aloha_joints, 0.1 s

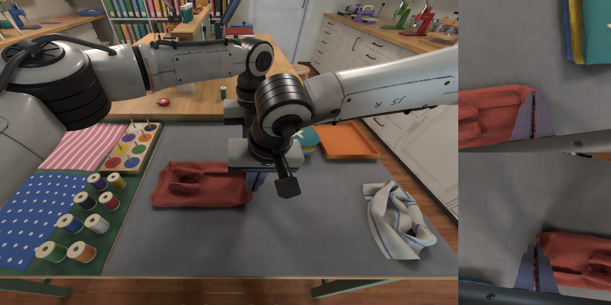R joints 109 26 -103 119 -88 76 -88, 392 -58 890, 19 3 -98, -1 100 3, 4. L joints 100 -3 -100 60 107 -86 -118, 502 -58 891, -5 -4 -100, 1 -100 4, 4. Torso joints 287. Base. Head 0 46. Camera 151 0 1257, 70 0 -72, 0 -100 0
[1.750, -0.048, -1.738, 1.048, 1.876, -1.498, -2.063, 0.03, 1.911, 0.457, -1.802, 2.083, -1.534, 1.331, -1.543, 0.03, 0.287, 0.000, 0.000, 0.000, -0.001, 0.798]

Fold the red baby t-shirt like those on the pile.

[1.785, 0.024, -1.740, 1.114, 1.908, -1.503, -2.072, 0.05, 1.926, 0.409, -1.762, 2.042, -1.493, 1.343, -1.534, 0.05, 0.287, 0.000, 0.000, 0.000, -0.001, 0.800]
